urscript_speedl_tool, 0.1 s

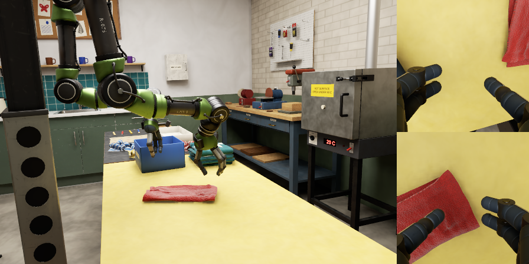R 37 334 1064, 18 98 0, 86 -16 -48, 45, tips 0 -31 145, 12 30 147, -12 30 146. L -197 291 1238, 8 100 -1, -16 1 -99, 52, tips 0 35 146, 12 -34 147, -12 -34 147. Base. Camera 1227, -1 17 99, 100 4 0

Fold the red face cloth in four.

speedl(in_tool([-0.025, 0.016, -0.001, 0.02, 0.10, -0.59]), a=5) # right
rq_move(165) # right
set_thumb([0.000, 0.000, 0.000]) # right
set_index([0.000, 0.000, 0.000]) # right
set_middle([0.000, 0.000, 0.000]) # right
speedl(in_tool([-0.003, -0.033, -0.025, 0.06, 0.03, 0.01]), a=5) # left
rq_move(150) # left
set_thumb([0.000, 0.000, 0.000]) # left
set_index([0.000, 0.000, 0.000]) # left
set_middle([0.000, 0.000, 0.000]) # left
set_base([0.000, 0.000, 0.00])
